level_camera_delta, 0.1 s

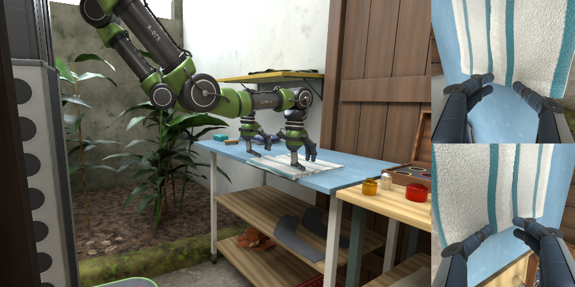R 323 231 902, 46 82 34, 66 -57 49, 33, tips 0 -25 146, 12 24 147, -12 24 147. L 203 230 1102, 53 82 22, -75 57 -32, 32, tips 0 25 146, 12 -24 147, -12 -24 147. Base. Camera 1073, 0 18 98, 100 0 0

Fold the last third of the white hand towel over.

R500500500500500500498t500501500i500499500m500499500 L500500500500500500498t500500500i500500500m500501500 B500500500
